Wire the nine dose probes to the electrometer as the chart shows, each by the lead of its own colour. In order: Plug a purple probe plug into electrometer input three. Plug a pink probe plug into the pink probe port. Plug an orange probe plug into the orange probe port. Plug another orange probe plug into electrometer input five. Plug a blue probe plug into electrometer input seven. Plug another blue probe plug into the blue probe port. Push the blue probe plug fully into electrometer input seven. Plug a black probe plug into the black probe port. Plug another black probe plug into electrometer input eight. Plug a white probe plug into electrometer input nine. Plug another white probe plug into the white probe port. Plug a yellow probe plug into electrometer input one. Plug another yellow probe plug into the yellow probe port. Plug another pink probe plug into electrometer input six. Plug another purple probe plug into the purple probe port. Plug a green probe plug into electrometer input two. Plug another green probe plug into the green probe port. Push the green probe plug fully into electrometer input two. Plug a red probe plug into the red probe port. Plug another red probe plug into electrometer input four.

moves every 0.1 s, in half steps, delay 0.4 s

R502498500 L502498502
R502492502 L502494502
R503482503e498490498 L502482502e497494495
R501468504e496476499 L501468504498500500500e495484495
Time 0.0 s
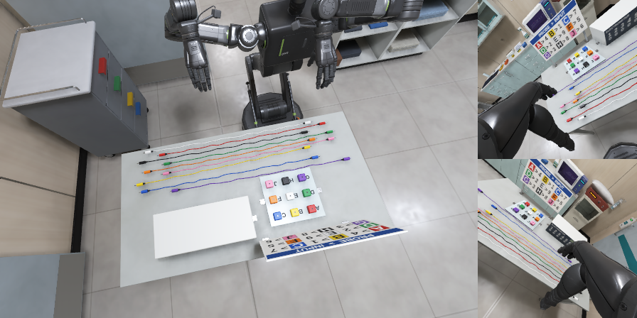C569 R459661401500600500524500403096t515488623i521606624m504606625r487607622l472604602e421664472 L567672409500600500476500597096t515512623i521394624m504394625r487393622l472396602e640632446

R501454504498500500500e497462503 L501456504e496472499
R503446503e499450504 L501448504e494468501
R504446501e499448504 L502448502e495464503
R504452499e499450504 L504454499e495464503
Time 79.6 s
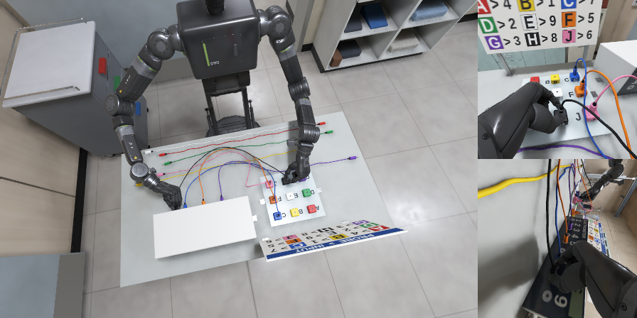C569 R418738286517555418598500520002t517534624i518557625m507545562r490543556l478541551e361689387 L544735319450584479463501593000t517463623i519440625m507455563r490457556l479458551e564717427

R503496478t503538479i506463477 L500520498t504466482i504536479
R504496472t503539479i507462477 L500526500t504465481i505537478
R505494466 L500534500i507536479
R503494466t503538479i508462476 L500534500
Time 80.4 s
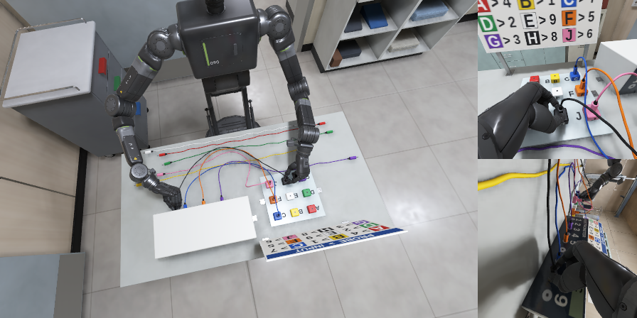C569 R419738285517556419598500521000t519536624i516557625m507545563r490543556l478541551e362689386 L544737319450583478463502593000t518462623i516441624m507455563r490457556l479458551e563717428

hold
Rt500534482i508463479m500500499 Lt502468483i507534482r499500499
Rt499528487i506469484e499486487 Lt501474488i505528487
Rt498524490i505473488e494470480 Lt500478491i504524490
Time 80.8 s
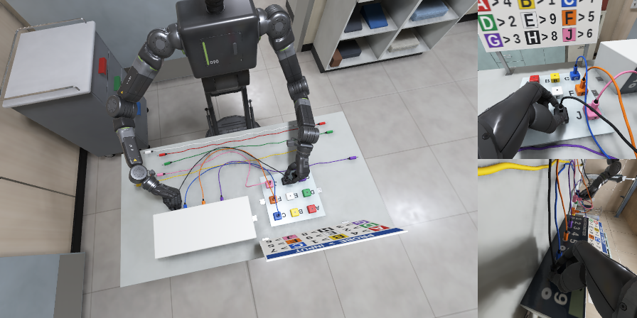C569 R419738283517556419598500521000t521537623i516558625m507545563r490543556l478541551e364689384 L544738319449583477463503593000t518462623i516440625m507455563r490457556l479458551e563718428

Rt497521492i504477490e494466478 Lt499481493i503521492
Rt497519493i504479491e496468479 Lt499483494i503519493
Rt497518494i503481493e498470479 Lt499484494i503517494
Rt497517494i503483493e500472480 Lt499485495i503515495
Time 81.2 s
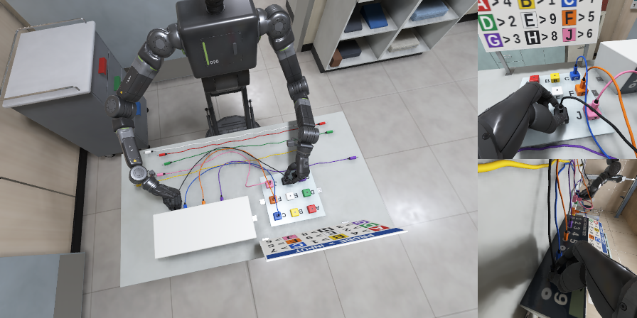C569 R419738283518556419598500521000t521536623i516557625m507545563r490543556l478541551e364688383 L544738319449583477463503593000t518462623i516441625m507455563r490457556l478458551e563718428

Ri503484494e500472480 Lt498486495i502514495
Rt497517494e502474480
Ri502486495e504474480 Lt498487496
Rt496516495e504472482 Li501513496
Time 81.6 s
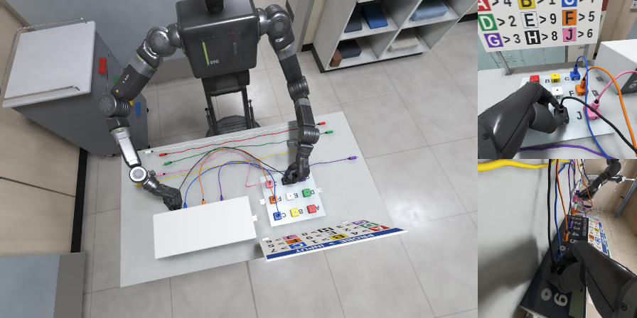C569 R419738283518556419598500521002t520534624i516556625m507545562r490543556l478541551e362681380 L545738319449583477463503593000t519463623i517441625m507455563r489457556l478458551e563717428

Re506476481
R501496474t497513496i502489496e506478483 L500532502t498490497i501510497
R501498488t499505499i501496499e496484497 L498514500t499496499i500504499
R499502506t501500500i500501500 L496492497t500501500i500499500
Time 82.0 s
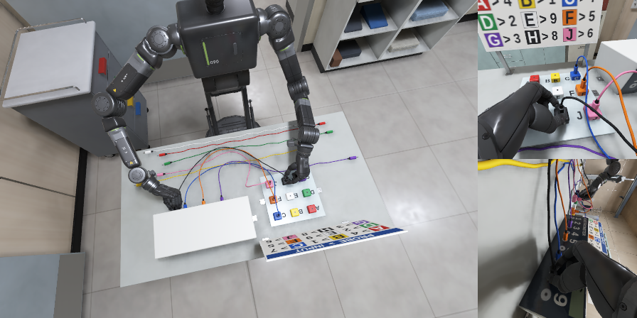C569 R419738283518555419598500521002t520533624i517555625m507545562r490543556l478541551e361675377 L545738319449583477463503593001t519464623i517441625m507455563r490457556l478458551e563718428

R497504514t501499500i500501500 L495482497t500501500i500499500
R496502520t501498500i500501500 L498478500t501501500i500498500
R495488523i500502500 L507474506t501501499i500497500
R496476528t499495500i499506500m500500501r500500501l500500501 L518472510500500500500t501501499
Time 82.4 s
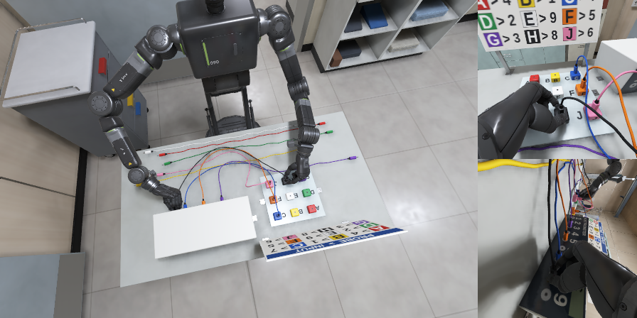C569 R419738283517555418598500521003t520532625i517556625m507545562r490543556l478541551e361670375 L545738319450584479463501593002t519464624i517440625m507455563r490457556l478458551e563717428

R495466534500508500500t497496500i499508500m500499505r500499502l500499503 L529466516502500492500t501501499i500499500
R493462542500518500500t496498500m500497506r500498506 L538462522505502485500t499503500i499499500m500501503r500501502l500501502
R489458551500526500500t496500500m499500506r500499504l501498506 L542458533507502475500t498504501i499498501m500501506r500501504l500501503
R483460560500532500500m500500503l500500504 L542456544510504470500t497504501i499497500r501503505l501503504
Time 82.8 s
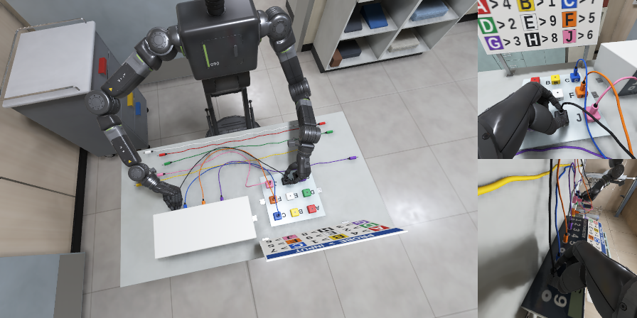C569 R418737286517555418598500520007t520530625i516559625m507545562r490543556l478541551e357669378 L545734319450584480463500593006t519467624i517438625m507455563r489457556l478458551e564717427

R479464563500536500500m500500502r500500502l500500503 L538462553511504466500i499498500m500500505r500501506l501502505
R473470562500538500500m500500502l500500502 L533470558511504466500t498501500i499499500m500499504r500500504l500500503
R471474559500538500500m500500502r500500502 L528478563512504464500r500500504l500500503
R470478555498538502500m500500502r500500502 L524482562512504464500m499500502r500500502
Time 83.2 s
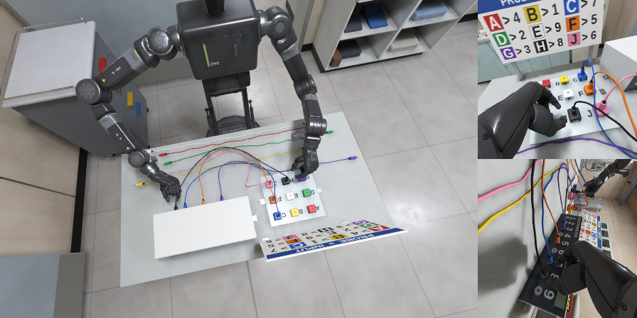C569 R415729296504555416600500505013t516527625i515567625m506543569r490541561l478540556e350664386 L553726324462591484464502593010t518471624i516436625m507456567r490458559l478459553e570713428

R470482555498538502500m500500502r500500502l501500501 L522486562511504466500m499500502r500500502
R468486555500538500500m500500502r500500502 L519492563511504466500r500500502l501500502
R469490553500538500500m500500502 L517494563511504466500t500501500m500500502
R467494552500538500500r500499501 L517496565512504464500e531476527
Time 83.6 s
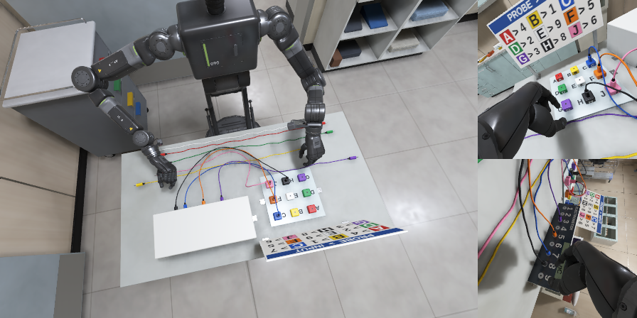C569 R410724308484555418598500481013t516527625i515567625m507543571r490541563l478540558e343663400 L560721336483598491467503594012t516472624i515434625m507456571r490459563l478460557e579708432

R465496552500538500500r500499501 L515500564512502464500
R465496552500538502500m499501501 L515502564511502466500
R465498550500538502500 L513502564511504466500
R463502549500538500500 L513504564512504464500
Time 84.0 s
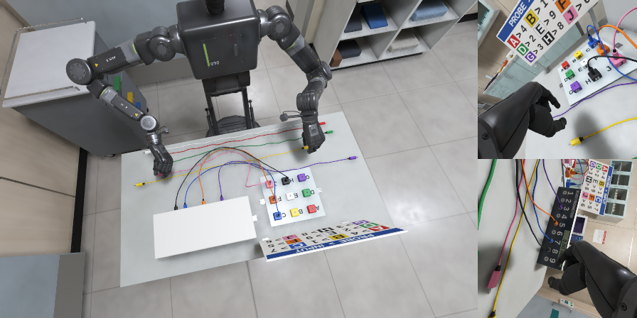C569 R401721321459554427587500452013t516527625i515567625m507543573r490541565l479540559e341657405 L566719351513599500471504596013t515472624i515434625m506456573r490459566l479461560e585704438

R463502549502538500500 L513508564512502464500
R461504549502540502500 L513510566511502466500
R461506549500540502500 L510512568513504466500
R459508551500538500500 L510516568513504466500
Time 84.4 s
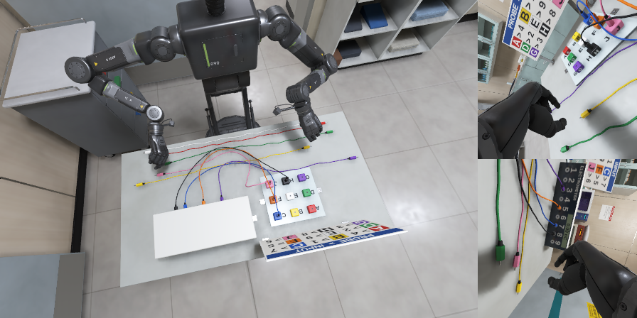C569 R392720333441554440571499429013t516527625i515567625m506544574r490540566l479540559e340656406 L570719366539592506474504597013t515473624i515434625m506456574r490459566l479461560e590700445

R459510551502536500500 L512518568511502466500
R459514549502536502500 L512522568511502466500
R463518541500534502500 L510524559510502470500
R468520534500528500500 L508526549507502475500
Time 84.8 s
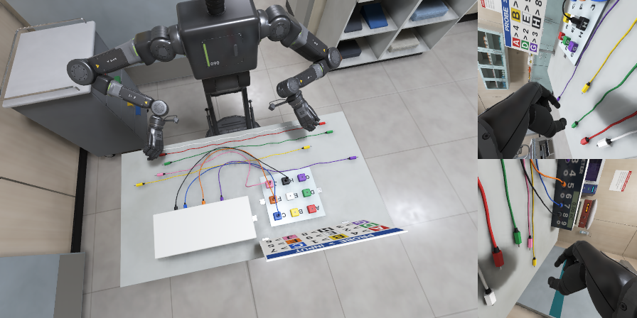C569 R383721345426554460548499412013t516527625i515567625m506544574r490540566l479540559e340658407 L573720381562578512477503597013t515473624i515434625m506456574r490459566l479461560e593696451

R479522522502518500500 L506524532506502483500
R489520512502510500500 L505522517504500491500
R497514504 L503514507503500496500
R500504500
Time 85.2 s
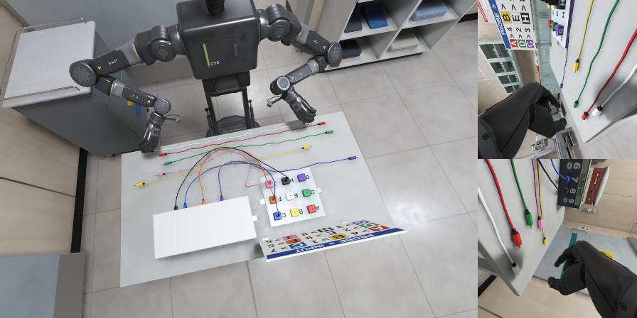C569 R375724355419554477527500404013t516527625i515567625m506544574r490540566l479540559e340660407 L576724394577562515479501598013t515473624i515434625m506456574r490459566l479461560e595694459

hold
L500500498
hold
hold
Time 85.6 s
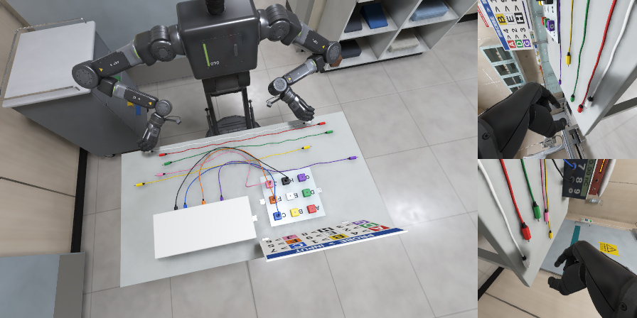C569 R372728359418555485518500402013t516527625i515567625m506544574r490540566l479540559e341662408 L577728399582554516480500598013t515473624i515434625m506456574r490459566l479461560e594694462

L501500496
L501502494
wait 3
R501514496t500502500 L500514498e489512514
R501532496t500506498i500495499m500500499r500500499 L500532498t500496499i500505499r500500499l500500499e479520524
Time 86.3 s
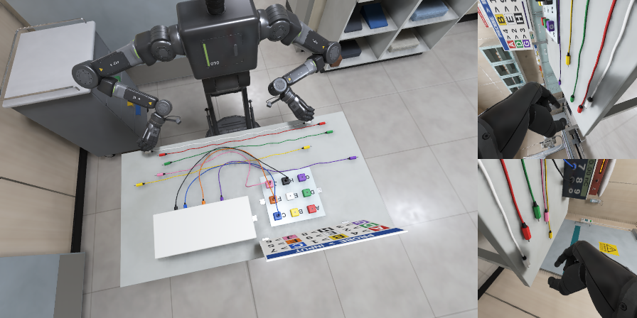C569 R372728359418555485518500402013t516527625i515567625m506544574r490540566l479540559e341662408 L577728399582555516480500598013t515473624i515434625m506456574r490459566l479461560e594694462

R500550498t499502500i499498500m501500500r500500501e511536498 L502548500t500499500i500502500l500500499
R500556498t500503499i500497499r499500500e513538495 L502554498t500498500i500503500
R503554496t500507498i501494498m500500498r500500498l500500499 L500554498t500494499i501506498m500500498r500500498l500500499
R503546496t500501500i500499500m499500500r500501500l500499500 L500546498t500501500i500501500m500500501r500500501l500500501
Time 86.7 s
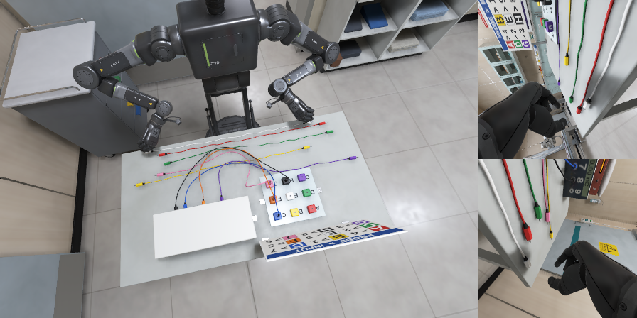C569 R372730359418555485518500402012t516528625i515567625m506544574r490540566l479540559e341663408 L577731398582555517480500598013t515473624i515434625m506456574r490459566l479461560e593695463

R502532498500500500500t500504499i500496499m500500499r500500499l500500499 L500534500t500496499i500505499m500501500r500501500l501500500
R500520500t501507498i501493498m500500497r500500497l500500497 L500522502t499502501i499496501m500500501r500500501l500500501
R500512498t500496501i500502501m500500501r500500501l500500501 L499512504t500497500i500502500
R500508498t499497502i499504502 L501508504t500501501i500500501
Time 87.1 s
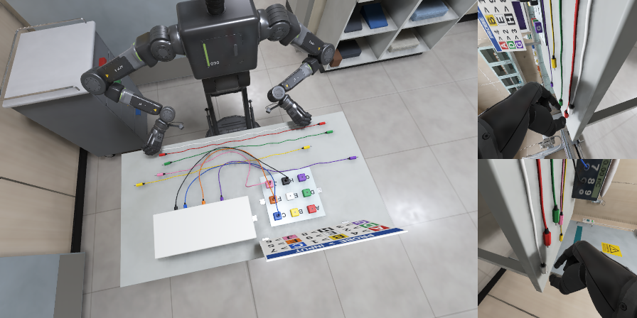C569 R372742358417554485518500402003t516534623i516561624m507544573r490540565l479540559e343671407 L577742398582554517480500598006t515469623i516440624m506456573r490459565l479461559e590699466

R502510498t501499501i500502501r500500502 L500510502t500497501i500503501
R500512498t501509498i501493498m500500498r500500498l501501498 L500512500t500497501i501504501
R500508498t501515495i502486495m500500497r500500497 L500510498t500495500i500501500
R500508500t502512496i502488496m500500497r500500497 Lt501495498i501506498
